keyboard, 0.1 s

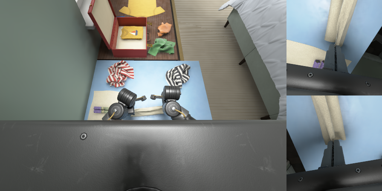R 137 731 245, 0 100 0, -10 0 99, 2. L -77 731 223, 0 100 0, 10 0 -100, 2. Base. Head 0 66. Camera 1617, 0 91 41, 100 0 0

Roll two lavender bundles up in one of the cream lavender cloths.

R> f4 w5 x2 L> a1 f4 w5 x2
